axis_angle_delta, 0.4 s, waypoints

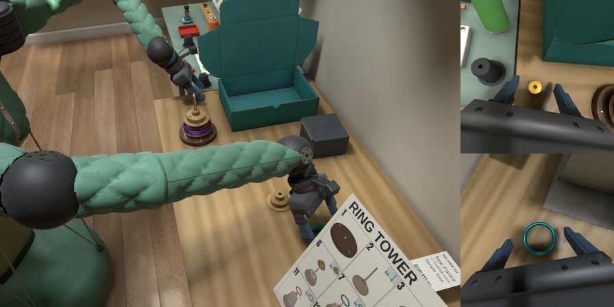R 1063 -88 53, 44 -22 -87, -44 -90 0, 103. L 619 463 35, 57 15 -81, 26 -97 0, 70. Base. Camera 963 -679 816, -15 72 -68, 98 18 -2

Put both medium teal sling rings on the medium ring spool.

right position: 0.4 -0.2 -2.2; rotation: -0.22 -0.83 0.51 0.4
left position: 0.0 0.0 0.0; rotation: -0.65 -0.75 -0.11 0.1
base: 0.0 0.0 0.0
